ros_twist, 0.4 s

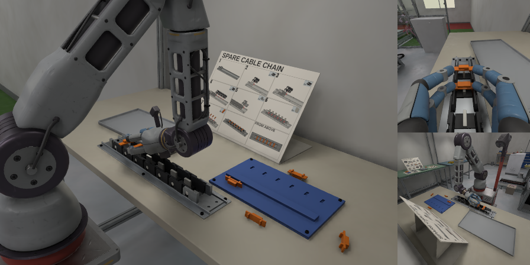R 639 165 909, 0 93 -37, 100 0 0, 33, tips 18 -25 147, 18 24 147, -18 25 146, -18 -25 146. Base. Camera 154 -574 1341, 64 64 -42, 71 -70 3

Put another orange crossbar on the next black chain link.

twist: {linear: {x: 0.028, y: -0.098, z: 0.057}, angular: {x: -0.43, y: -0.53, z: 0.28}}
gripper: {position: 0.040}
thumb: {thumb_x: 0.000, thumb_y: -0.012, thumb_z: -0.002}
index: {index_x: 0.000, index_y: 0.011, index_z: 0.000}
middle: {middle_x: 0.000, middle_y: 0.014, middle_z: 0.000}
ring: {ring_x: 0.000, ring_y: -0.012, ring_z: -0.001}
cmd_vel: {linear: {x: 0.000, y: 0.000}, angular: {z: 0.000}}
